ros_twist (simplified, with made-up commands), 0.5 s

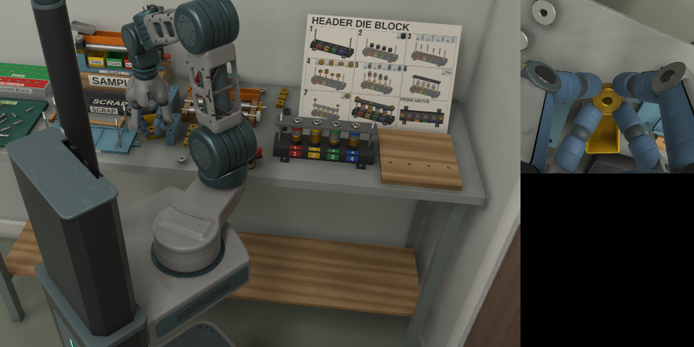R 212 375 76, 0 1 -100, -34 94 1, 21, tips 0 -20 156, 20 0 157, 0 21 157, -20 0 157. Base. Camera -379 -703 963, 51 56 -65, 76 -65 3

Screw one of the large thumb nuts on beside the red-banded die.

twist: {linear: {x: 0.149, y: -0.116, z: 0.094}, angular: {x: 0.00, y: -0.01, z: 0.90}}
gripper: {position: 0.007}
thumb: {thumb_x: 0.000, thumb_y: 0.000, thumb_z: 0.000}
index: {index_x: 0.000, index_y: 0.000, index_z: 0.000}
middle: {middle_x: 0.000, middle_y: 0.000, middle_z: 0.000}
ring: {ring_x: 0.000, ring_y: 0.000, ring_z: 0.000}
cmd_vel: {linear: {x: 0.000, y: 0.000}, angular: {z: 0.000}}
